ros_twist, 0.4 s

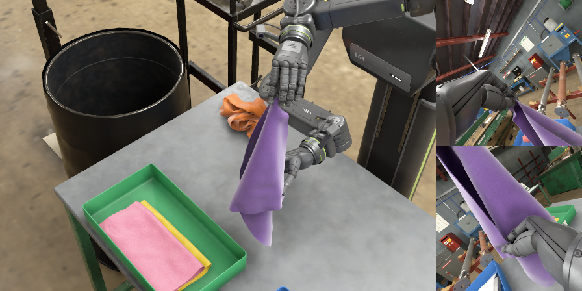R 611 114 1056, 81 57 -17, 58 -82 1, 0, tips 12 33 106, 17 43 106, 3 40 106, -11 38 103, -23 40 92. L 609 79 1286, 54 37 -75, -63 -42 -66, 0, tips 13 -36 105, 20 -41 105, 2 -39 105, -11 -38 102, -24 -40 92. Base. Camera 1194 598 1975, -45 -53 -72, -75 66 -1

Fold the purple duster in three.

right_twist: {linear: {x: 0.000, y: 0.000, z: 0.000}, angular: {x: 0.00, y: 0.00, z: 0.00}}
right_gripper: {position: 0.000}
right_thumb: {thumb_x: 0.000, thumb_y: 0.000, thumb_z: 0.000}
right_index: {index_x: 0.000, index_y: 0.000, index_z: 0.000}
right_middle: {middle_x: 0.000, middle_y: 0.000, middle_z: 0.000}
right_ring: {ring_x: 0.000, ring_y: 0.000, ring_z: 0.000}
right_little: {little_x: 0.000, little_y: 0.000, little_z: 0.000}
left_twist: {linear: {x: 0.000, y: 0.000, z: 0.000}, angular: {x: 0.00, y: 0.00, z: 0.00}}
left_gripper: {position: 0.000}
left_thumb: {thumb_x: 0.000, thumb_y: 0.000, thumb_z: 0.000}
left_index: {index_x: 0.000, index_y: 0.000, index_z: 0.000}
left_middle: {middle_x: 0.000, middle_y: 0.000, middle_z: 0.000}
left_ring: {ring_x: 0.000, ring_y: 0.000, ring_z: 0.000}
left_little: {little_x: 0.000, little_y: 0.000, little_z: 0.000}
cmd_vel: {linear: {x: 0.000, y: 0.000}, angular: {z: 0.000}}
